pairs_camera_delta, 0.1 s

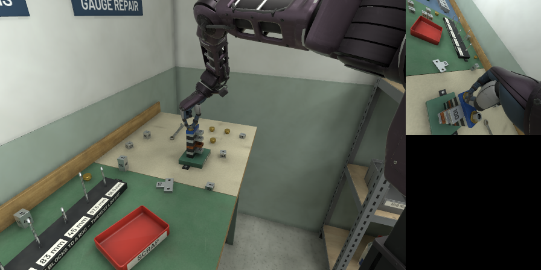R -44 -34 796, -2 88 47, -95 13 -27, 2, tips 14 28 104, 14 48 105, 6 38 52, -9 36 47, -18 35 43. Base. Camera 1344, 2 -88 -47

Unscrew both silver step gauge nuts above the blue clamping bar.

position x=+0 y=-2 z=+0 rotation rx=+0.1 ry=+0.2 rz=+0.0 grip=+1 thumb thumb_x=+0 thumb_y=-2 thumb_z=+0 index index_x=-1 index_y=+2 index_z=+0 middle middle_x=+0 middle_y=+0 middle_z=+0 ring ring_x=+0 ring_y=+0 ring_z=+0 little little_x=+0 little_y=+0 little_z=+0 | base forward=+0 left=+0 turn_left=+0.0
